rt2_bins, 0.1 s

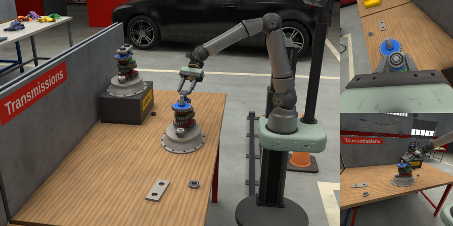R 207 -484 243, 74 -27 -62, -35 -94 0, 46. Camera 1920 -252 863, -91 -16 -39, -17 99 -2

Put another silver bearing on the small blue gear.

0 128 127 127 128 128 128 114
